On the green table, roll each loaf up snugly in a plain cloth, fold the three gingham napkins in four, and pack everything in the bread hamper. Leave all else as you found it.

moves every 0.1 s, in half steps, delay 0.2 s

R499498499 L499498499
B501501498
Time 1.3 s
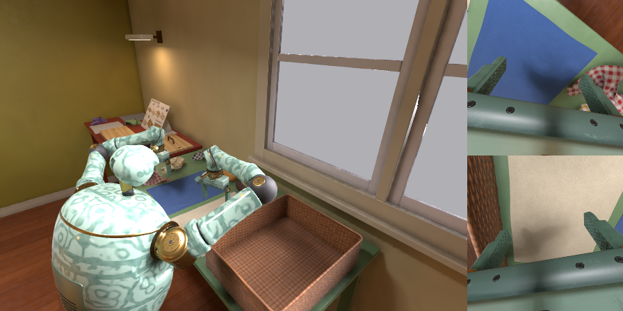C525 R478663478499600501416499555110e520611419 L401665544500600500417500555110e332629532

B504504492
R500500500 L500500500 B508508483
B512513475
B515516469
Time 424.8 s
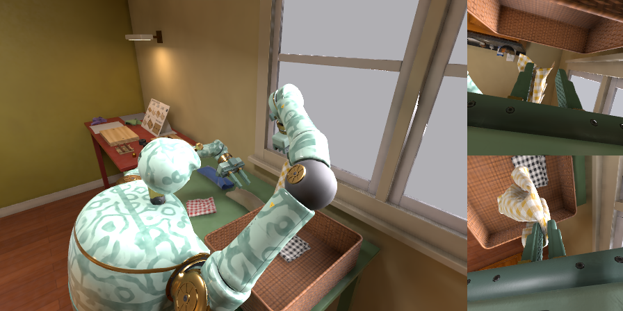C525 R545591427524595519576469557009e532562348 L510640472554543428580500560034e408628510

B500503500
B500508500
B500513500
B500518500
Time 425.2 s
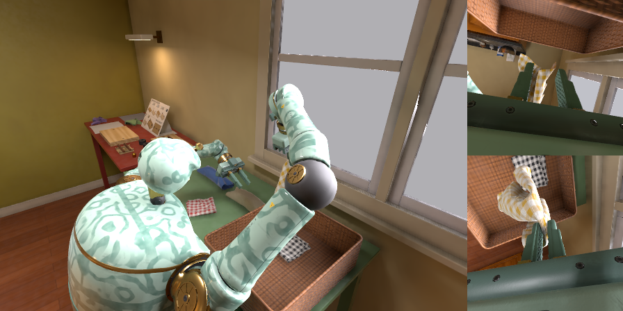C525 R545591427524595519576469557009e532562348 L509640472554543428580500560034e407628510

B500523500
B500528500
B500532500
B500537500
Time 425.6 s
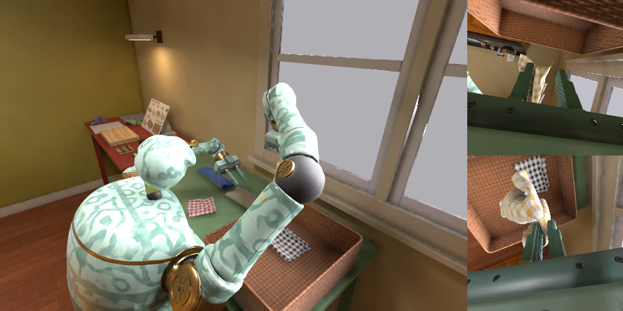C525 R541591433524595519576469557009e527562355 L505640478554543428580500560034e403628516

B500541500
B500544500
B499548500
B499551500
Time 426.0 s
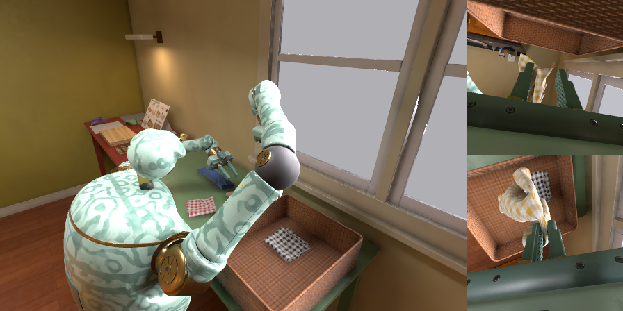C525 R531591446524595519576469557009e518562367 L496640491554543428580500560034e393628529

B500554500
B500556500
B500558500
B500559500
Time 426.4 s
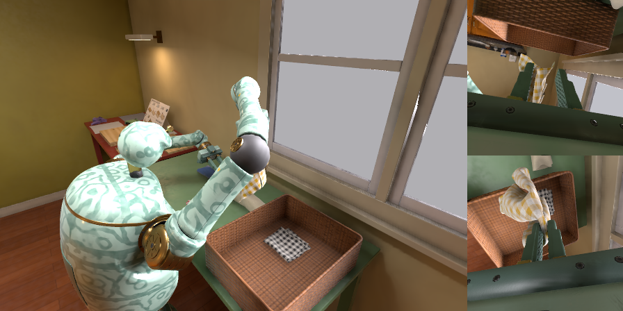C525 R518591463524595519576469557009e504562385 L482640508554543428580500560034e380628546

L497498500 B500560500
B500560500
B500560500
B499560500
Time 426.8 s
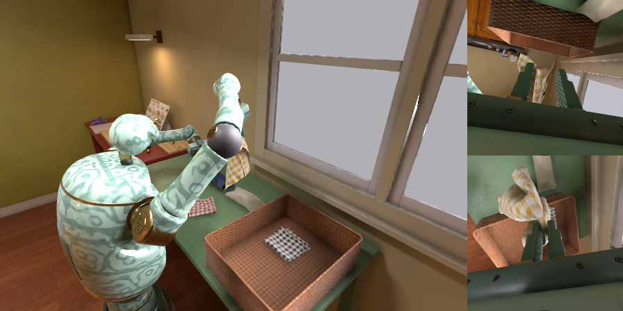C525 R503591484524595519576469557009e489562405 L467640529554543428580500560034e365628567

B499559500
B500558500
B500556500
B500554500
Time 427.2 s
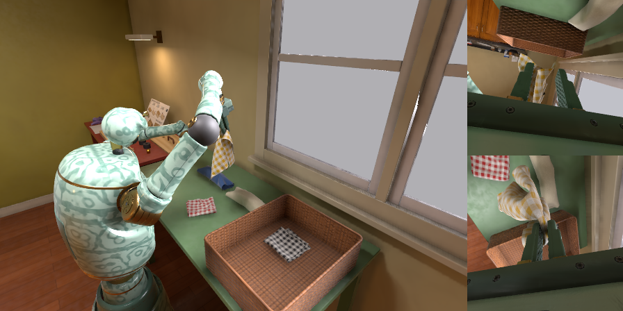C525 R487591505524595519576469557009e473562426 L451640550554543428580500560034e349628588

B500551500
B500548500
B500545500
B500541500
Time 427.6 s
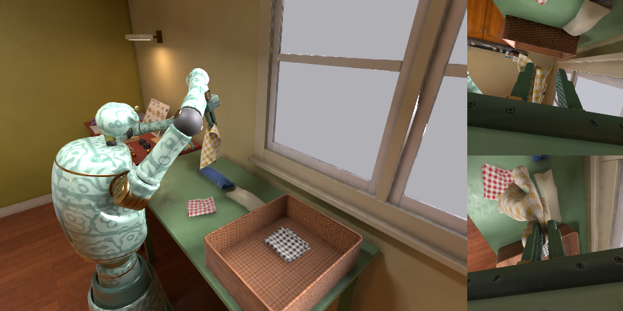C525 R472591524524595519576469557009e459562445 L437640569554543428580500560034e335628607

B499537500
R500500497 B499533500
B500528500
B500523500
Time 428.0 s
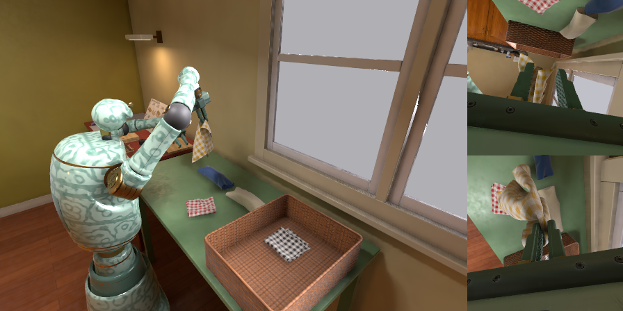C525 R462591539524595519576469557009e448562460 L426640584554543428580500560034e324628622

B500519500
B500514500
B500508500
hold
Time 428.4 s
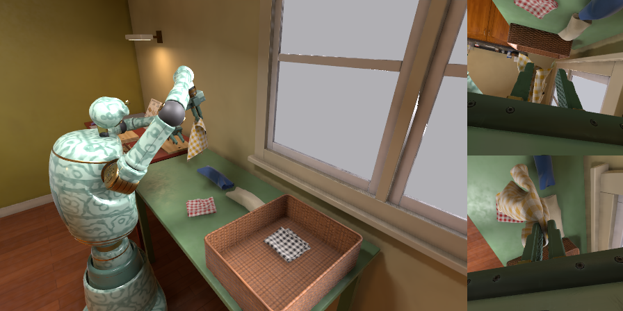C525 R455591547524595519576469557009e442562468 L419640592554543428580500560034e318628630

hold
hold
hold
hold
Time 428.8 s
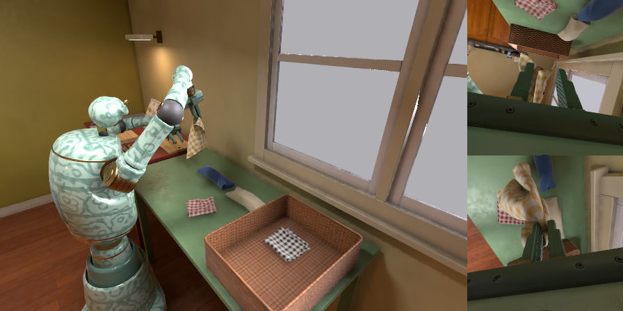C525 R454591548524595519576469557009e441562470 L418640594554543428580500560034e316628632

hold
hold
hold
hold
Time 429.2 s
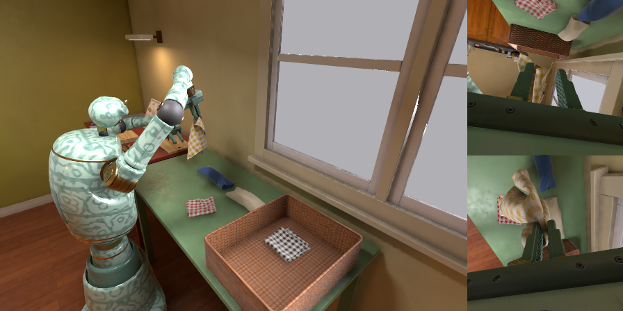C525 R454591549524595519576469557009e441562470 L418640594554543428580500560034e316628632

hold
hold
hold
hold
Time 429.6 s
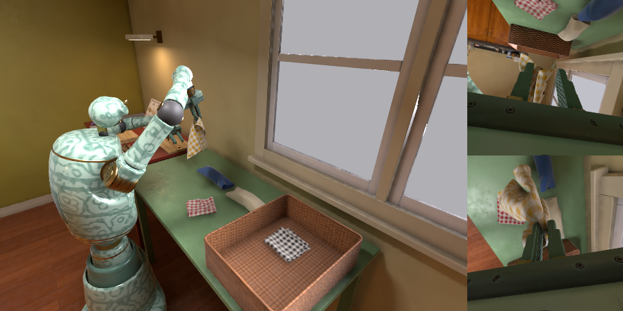C525 R454591549524595519576469557009e441562470 L418640594554543428580500560034e316628632

hold
hold
hold
hold
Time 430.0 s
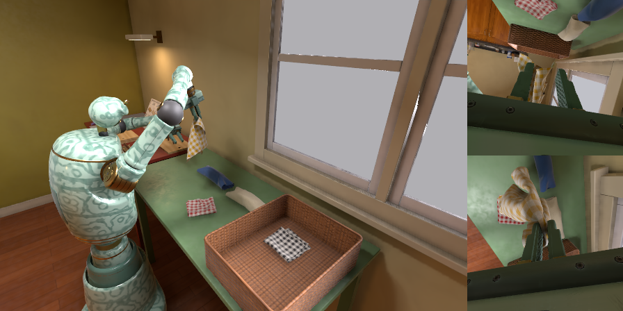C525 R454591549524595519576469557009e441562470 L418640594554543428580500560034e316628632

hold
hold
hold
hold
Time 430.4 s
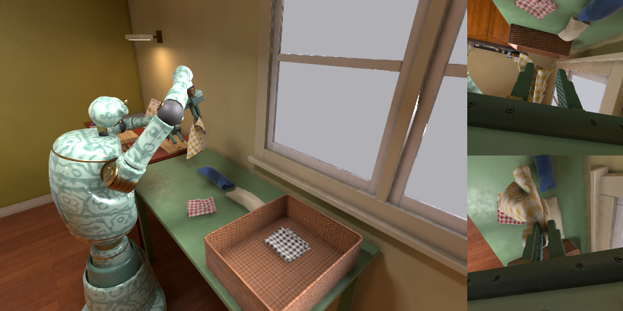C525 R454591549524595519576469557009e441562470 L418640594554543428580500560034e316628632

hold
hold
hold
hold
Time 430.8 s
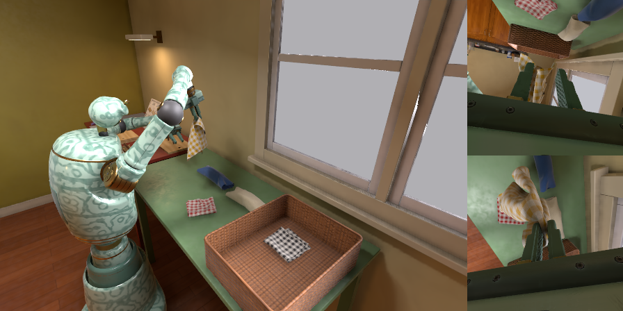C525 R454591549524595519576469557009e441562470 L418640594554543428580500560034e316628632

hold
hold
hold
hold
